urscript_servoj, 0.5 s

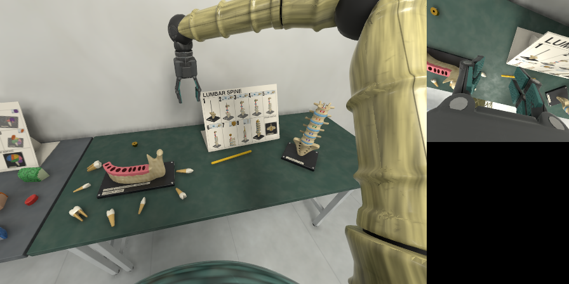R joints 131 15 56 82 -47 -79 44, 785 30 291, -1 -1 -100, 12 -99 1, 62. Torso joints 504. Base. Head -6 40. Camera 135 -9 582, 76 -8 -65, -10 -99 0
servoj([2.2844, 0.2546, 0.9859, 1.4393, -0.8246, -1.3849, 0.7742])
rq_move(113)
set_torso([0.504])
set_base([0.000, 0.000, 0.0000])
set_head([-0.1003, 0.7012])

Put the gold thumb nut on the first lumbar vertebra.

servoj([2.1745, 0.1133, 1.0320, 1.3893, -0.8653, -1.3142, 0.6727])
rq_move(141)
set_base([0.000, 0.000, 0.0004])
